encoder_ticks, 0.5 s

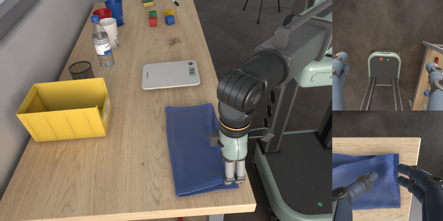R joints 47 94 156 -2 -96 -50, 433 -590 959, -4 0 -100, 100 5 -4, 32, tips 0 -25 145, 12 24 146, -12 24 146. L joints -20 108 178 0 -108 110, 586 -24 1100, 0 0 -100, 0 -100 0, 126, tips 0 75 145, 12 -74 147, -12 -74 147. Torso joints 653. Camera 790 -702 1486, -74 -4 -67, 3 100 -9
2580,3119,156,2028,958,1481,32,0,-25,145,12,24,146,-12,24,146,1822,3274,178,2047,823,3297,126,0,75,145,12,-74,147,-12,-74,147,653

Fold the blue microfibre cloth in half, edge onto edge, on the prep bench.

2619,3124,137,2037,965,1676,22,0,-17,143,12,18,145,-12,18,145,1822,3274,178,2047,823,3297,126,0,75,145,12,-74,147,-12,-74,147,653
